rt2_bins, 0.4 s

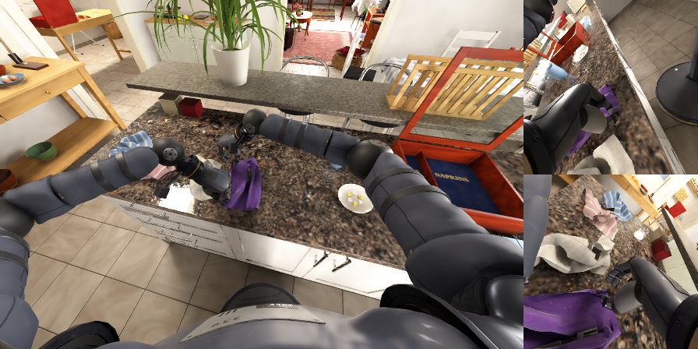R 599 67 50, 1 1 -100, 51 86 1, 28, tips 15 25 124, 24 68 125, 6 69 125, -10 40 66, -21 39 60. L 426 94 43, 0 -1 -100, 22 98 -1, 0, tips 16 -41 123, 17 -54 124, 6 -45 63, -10 -43 56, -22 -42 51. Base. Head -6 52. Camera 125 -7 546, 62 -6 -78, -10 -100 0

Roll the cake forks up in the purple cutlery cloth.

0 127 131 117 128 128 131 179 128 128 128 128 128 128 128 128 128 128 128 128 128 128 128 128 128 128 128 128 128 255 128 128 128 128 128 128 128 128 128 128 128 128 128 128 128 128 128 128 128 128
